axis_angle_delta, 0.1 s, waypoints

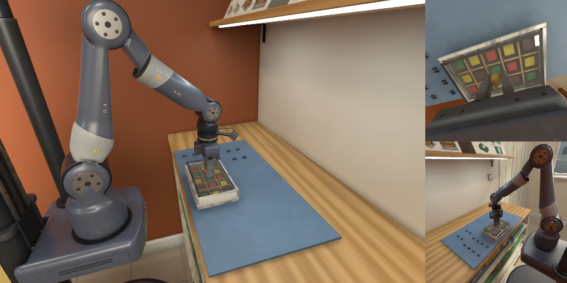R 406 81 75, -4 3 -100, -1 -100 -3, 23. Base. Camera 250 -600 509, 23 88 -42, 96 -27 -5

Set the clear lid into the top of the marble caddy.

position: 0.2 -0.1 -0.1; gripper: 1.3
base: 0.0 0.0 0.0
